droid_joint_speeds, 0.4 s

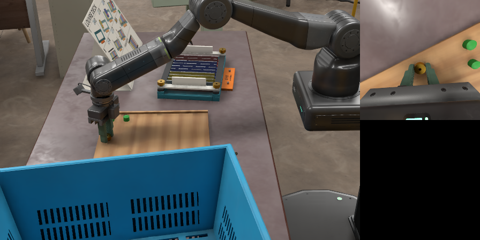R joints -14 79 33 0 68 37, 781 119 24, 0 0 -100, -38 -92 0, 26. Torso joints 481. Base. Camera 516 1531 951, 2 -85 -53, -100 -1 -2

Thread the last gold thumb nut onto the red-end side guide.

[0.00, -0.02, 0.00, 0.00, 0.02, 0.00, 1.00, 0.000, 0.000, 0.000, 0.000]
